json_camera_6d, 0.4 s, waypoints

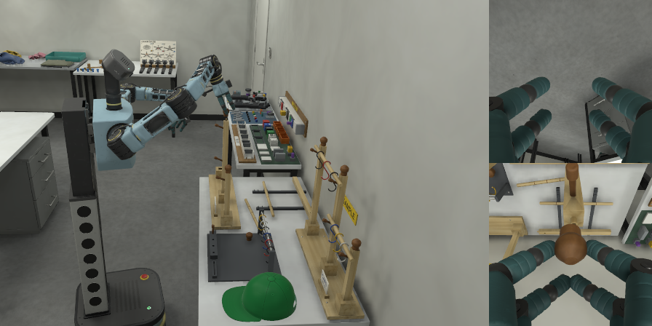R -68 -245 1889, 38 82 43, -11 -42 90, 24, tips 19 -20 130, 19 20 131, -19 6 127, -19 -7 127. L -404 -199 2448, -30 75 59, -68 27 -68, 39, tips 19 28 130, 19 -27 131, -19 -27 131, -19 28 131. Base. Camera 1060, 5 -91 -42
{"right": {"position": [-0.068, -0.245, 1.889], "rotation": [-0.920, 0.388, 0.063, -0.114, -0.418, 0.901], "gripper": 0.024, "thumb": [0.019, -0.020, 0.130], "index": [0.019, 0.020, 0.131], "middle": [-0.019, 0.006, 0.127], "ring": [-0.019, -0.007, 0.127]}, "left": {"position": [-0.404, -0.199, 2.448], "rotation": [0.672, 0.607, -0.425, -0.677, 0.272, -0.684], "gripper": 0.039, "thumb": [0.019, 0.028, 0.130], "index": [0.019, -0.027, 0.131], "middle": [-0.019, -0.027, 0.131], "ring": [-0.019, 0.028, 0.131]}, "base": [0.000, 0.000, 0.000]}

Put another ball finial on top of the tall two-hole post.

{"right": {"position": [-0.067, -0.238, 1.895], "rotation": [-0.914, 0.398, 0.075, -0.114, -0.430, 0.896], "gripper": 0.009, "thumb": [0.019, -0.008, 0.126], "index": [0.019, 0.001, 0.124], "middle": [-0.019, 0.002, 0.125], "ring": [-0.019, -0.003, 0.125]}, "left": {"position": [-0.404, -0.199, 2.448], "rotation": [0.672, 0.606, -0.425, -0.677, 0.271, -0.684], "gripper": 0.039, "thumb": [0.019, 0.028, 0.130], "index": [0.019, -0.027, 0.131], "middle": [-0.019, -0.028, 0.130], "ring": [-0.019, 0.027, 0.131]}, "base": [0.000, 0.000, 0.000]}
